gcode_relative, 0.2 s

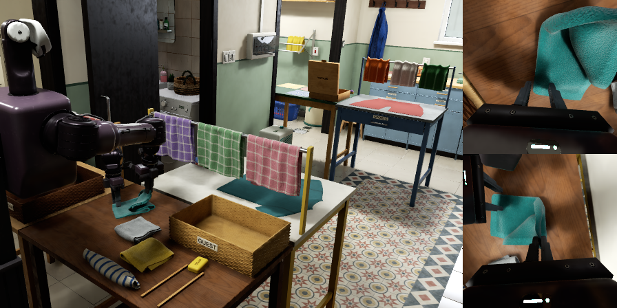R 551 60 87, 0 10 -99, 98 -21 -2, 5. L 470 178 19, -3 -10 -99, -34 -94 11, 36. Base. Camera -503 -1172 839, 75 57 -34, 61 -79 3

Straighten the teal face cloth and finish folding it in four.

T1 G91 G1 X0.0 Y0.0 Z0.0 A0.0 B0.0 C0.0 S4.3
T2 G91 G1 X-0.3 Y-0.4 Z-0.3 A0.0 B0.0 C-0.2 S29.7
